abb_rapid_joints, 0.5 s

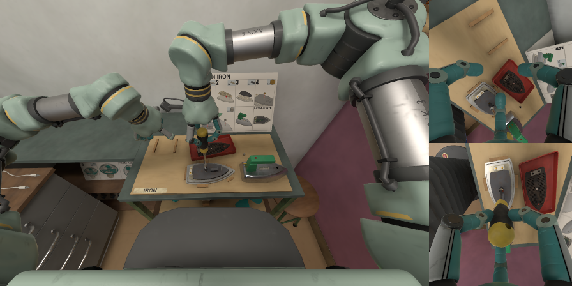R joints 115 8 -98 100 -97 99 -87, 415 36 234, 0 -1 -100, 82 -57 1, 25, tips 0 -20 144, 18 10 144, -17 10 144. L joints 92 49 -80 131 -147 112 45, 487 199 196, 48 -3 -88, 88 3 48, 57, tips 0 37 139, 32 -18 138, -32 -18 138. Torso joints 388. Base. Camera 105 2 560, 67 0 -75, 0 -100 0
T_ROB_R: MoveAbsJ [114.9,8.0,-98.4,100.1,-97.1,98.7,-87.0], vmax, fine, tool0;
T_ROB_R: g_MoveTo 24.7;
T_ROB_R: Set_thumb [0.0,-20.0,144.2];
T_ROB_R: Set_index [18.5,10.4,143.8];
T_ROB_R: Set_middle [-16.9,10.3,144.2];
T_ROB_L: MoveAbsJ [91.6,48.8,-80.3,130.8,-147.1,111.8,44.9], vmax, fine, tool0;
T_ROB_L: g_MoveTo 57.4;
T_ROB_L: Set_thumb [0.0,36.7,138.7];
T_ROB_L: Set_index [31.7,-18.3,138.3];
T_ROB_L: Set_middle [-32.0,-18.3,138.3];
Set_torso [387.5];
Set_base [0.0,0.0,0.0];

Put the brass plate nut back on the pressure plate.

T_ROB_R: MoveAbsJ [113.0,8.1,-96.4,99.0,-99.0,101.5,-21.3], vmax, fine, tool0;
T_ROB_R: g_MoveTo 9.6;
T_ROB_R: Set_thumb [-2.0,-2.0,135.2];
T_ROB_R: Set_index [-17.7,-3.6,116.8];
T_ROB_R: Set_middle [20.9,-4.7,114.7];
T_ROB_L: g_MoveTo 57.5;
T_ROB_L: Set_index [31.7,-17.9,138.9];
T_ROB_L: Set_middle [-32.1,-18.2,138.2];
Set_base [0.1,-0.2,0.0];
